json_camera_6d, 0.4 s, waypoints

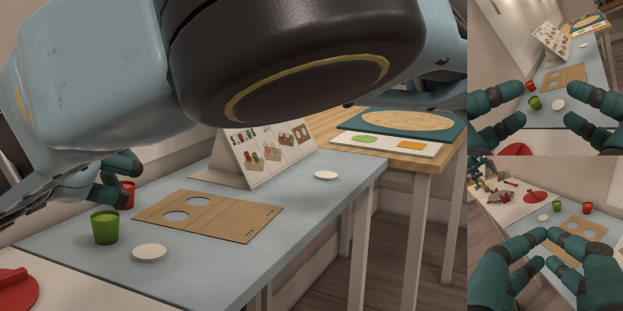R 254 -157 1055, -87 42 -25, -34 -14 93, 0, tips 19 -5 132, 19 9 132, -19 8 132, -19 -8 132. L -155 -9 604, 21 -18 96, 87 48 -10, 37, tips 19 27 111, 19 -27 111, -19 -27 111, -19 27 111. Base. Camera 1307, 0 -96 -29
{"right": {"position": [0.254, -0.157, 1.055], "rotation": [-0.357, -0.895, -0.266, -0.338, -0.142, 0.930], "gripper": 0.000, "thumb": [0.019, -0.005, 0.132], "index": [0.019, 0.009, 0.132], "middle": [-0.019, 0.008, 0.132], "ring": [-0.019, -0.008, 0.132]}, "left": {"position": [-0.155, -0.009, 0.604], "rotation": [0.449, -0.856, -0.257, 0.869, 0.485, -0.097], "gripper": 0.037, "thumb": [0.019, 0.027, 0.111], "index": [0.019, -0.027, 0.111], "middle": [-0.019, -0.027, 0.111], "ring": [-0.019, 0.027, 0.111]}, "base": [0.000, 0.000, 0.000]}

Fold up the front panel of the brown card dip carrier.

{"right": {"position": [0.252, -0.156, 1.059], "rotation": [-0.353, -0.898, -0.264, -0.337, -0.141, 0.931], "gripper": 0.000, "thumb": [0.019, -0.001, 0.129], "index": [0.019, 0.002, 0.128], "middle": [-0.019, 0.003, 0.129], "ring": [-0.019, -0.003, 0.129]}, "left": {"position": [-0.158, -0.009, 0.608], "rotation": [0.447, -0.858, -0.254, 0.870, 0.483, -0.099], "gripper": 0.036, "thumb": [0.019, 0.026, 0.111], "index": [0.019, -0.026, 0.111], "middle": [-0.019, -0.026, 0.111], "ring": [-0.019, 0.026, 0.111]}, "base": [0.072, -0.019, -0.088]}
